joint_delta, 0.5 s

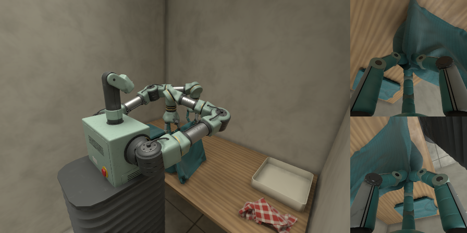R joints 100 13 -71 118 -121 131 116, 351 -7 1090, 3 2 -100, -57 82 0, 3, tips 0 -11 144, 7 4 143, -8 5 143. L joints 109 5 -96 60 -112 116 -99, 582 11 1089, 3 1 -100, -43 -90 -2, 5, tips 0 12 144, 7 -4 144, -9 -6 144. Torso joints 356. Base. Camera -254 -624 1531, 67 65 -36, 70 -71 2

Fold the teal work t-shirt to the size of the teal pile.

R580455524443533490396512t500520487i476486480m525486480 L568615503616465555584514t500478487i473514477m526516478 B500500500
